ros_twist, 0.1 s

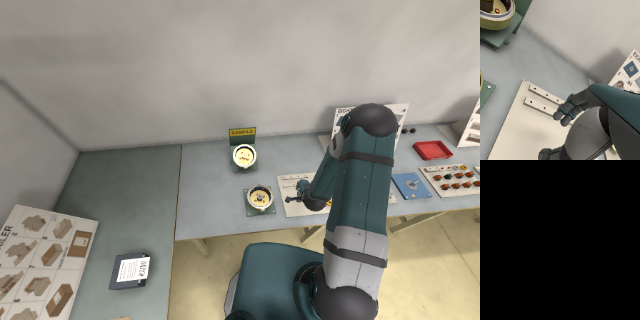R 465 13 903, 3 0 -100, 100 -1 3, 46, tips 15 17 124, 23 77 126, 6 79 125. Base. Head 14 55. Camera 10 190 1758, 56 14 -82, 24 -97 0

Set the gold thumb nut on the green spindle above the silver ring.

twist: {linear: {x: 0.034, y: -0.230, z: -0.038}, angular: {x: -0.03, y: 0.00, z: -0.53}}
gripper: {position: 0.022}
thumb: {thumb_x: 0.000, thumb_y: 0.000, thumb_z: 0.000}
index: {index_x: 0.000, index_y: 0.000, index_z: 0.000}
middle: {middle_x: 0.000, middle_y: 0.000, middle_z: 0.000}
cmd_vel: {linear: {x: 0.000, y: 0.000}, angular: {z: 0.00}}
head: {pan: 0.00, tilt: 0.00}
